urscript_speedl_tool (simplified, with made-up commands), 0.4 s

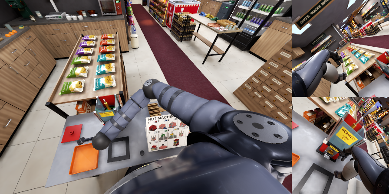R -214 629 208, 1 100 0, -15 0 99, 43, tips 15 18 124, 24 76 125, 6 76 125, -10 40 66, -21 39 59. L -514 262 124, -1 82 57, 2 57 -82, 35, tips 15 -22 124, 24 -71 125, 7 -71 125, -10 -40 66, -22 -39 59. Base. Head -27 52. Camera 824, 0 79 61, 100 0 0

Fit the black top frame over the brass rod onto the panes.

right: speedl(in_tool([-0.001, -0.003, 0.249, 0.00, 0.00, -0.01]), a=5)
right: rq_move(142)
right: set_thumb([0.000, 0.000, 0.000])
right: set_index([0.000, 0.000, 0.000])
right: set_middle([0.000, 0.000, 0.000])
right: set_ring([0.000, 0.000, 0.000])
right: set_little([0.000, 0.000, 0.000])
left: speedl(in_tool([0.000, 0.000, 0.000, 0.00, 0.00, 0.00]), a=5)
left: rq_move(164)
left: set_thumb([0.000, 0.000, 0.000])
left: set_index([0.000, 0.000, 0.000])
left: set_middle([0.000, 0.000, 0.000])
left: set_ring([0.000, 0.000, 0.000])
left: set_little([0.000, 0.000, 0.000])
set_base([0.000, 0.000, 0.000])
set_head([0.00, 0.00])
